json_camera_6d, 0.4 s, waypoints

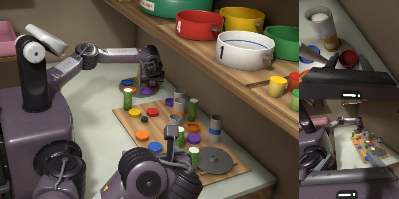R 3 125 788, -22 -15 96, 97 -7 22, 110. L 17 -91 1758, 1 26 97, 100 9 -3, 65. Base. Camera 827, 5 -87 -50
{"right": {"position": [0.003, 0.125, 0.788], "rotation": [-0.033, -0.986, -0.162, 0.974, -0.068, 0.216], "gripper": 0.110}, "left": {"position": [0.017, -0.091, 1.758], "rotation": [0.091, -0.962, 0.259, 0.996, 0.086, -0.033], "gripper": 0.065}, "base": [0.000, 0.000, 0.000]}

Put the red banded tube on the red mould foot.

{"right": {"position": [0.003, 0.125, 0.788], "rotation": [-0.033, -0.986, -0.163, 0.974, -0.069, 0.216], "gripper": 0.110}, "left": {"position": [0.017, -0.099, 1.755], "rotation": [0.091, -0.961, 0.260, 0.996, 0.085, -0.034], "gripper": 0.065}, "base": [0.000, 0.000, 0.000]}
